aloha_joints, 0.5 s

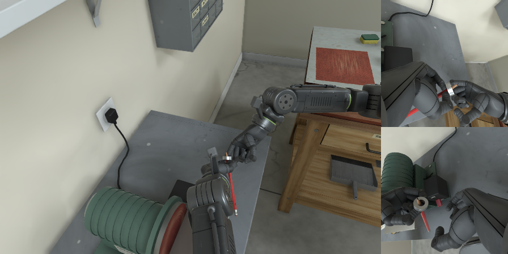R joints -13 57 10 121 89 -59 79, 427 -243 160, 4 96 -29, 72 -22 -66, 22, tips 14 16 90, 14 63 91, 5 36 62, -9 34 56, -18 32 50. L joints 83 5 -97 81 103 -32 87, 453 -232 186, -56 -76 -34, -75 28 60, 0, tips 14 -30 90, 16 -45 92, 5 -38 54, -9 -35 49, -18 -35 44. Torso joints 807. Camera 431 153 719, 19 -66 -72, -98 -20 -8
[1.448, 0.095, -1.702, 1.415, 1.803, -0.560, 1.510, 0.00, 0.014, -0.030, 0.090, 0.016, -0.045, 0.092, 0.005, -0.038, 0.054, -0.009, -0.035, 0.049, -0.018, -0.035, 0.044, -0.225, 0.988, 0.176, 2.113, 1.549, -1.032, 1.372, 0.27, 0.014, 0.016, 0.090, 0.014, 0.063, 0.091, 0.005, 0.036, 0.062, -0.009, 0.034, 0.056, -0.018, 0.032, 0.050, 0.807]

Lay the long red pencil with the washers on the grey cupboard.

[1.553, -0.035, -1.622, 1.180, 1.905, -0.711, 1.482, 0.01, 0.014, -0.034, 0.088, 0.016, -0.042, 0.090, 0.005, -0.037, 0.054, -0.008, -0.035, 0.049, -0.017, -0.034, 0.044, -0.224, 0.990, 0.177, 2.115, 1.549, -1.033, 1.375, 0.27, 0.014, 0.015, 0.091, 0.014, 0.063, 0.092, 0.005, 0.036, 0.062, -0.009, 0.034, 0.056, -0.017, 0.032, 0.050, 0.806]
